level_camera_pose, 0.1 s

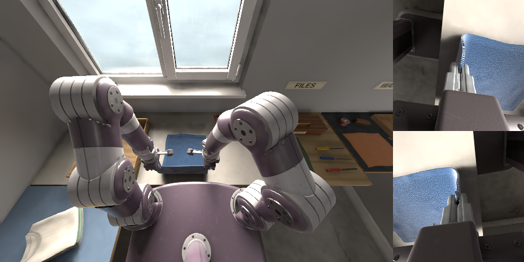R 58 662 244, -1 100 1, 0 1 -100, 5. L -202 664 242, 0 100 1, 1 -1 100, 4. Base. Head 0 55. Camera 1639, 0 82 57, 100 0 0
R514666311499600501500501400005 L449666310500600501501499600004 B500500500 E500500

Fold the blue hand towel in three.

R515666310501600500500500400007 L449666310500600500501500600000
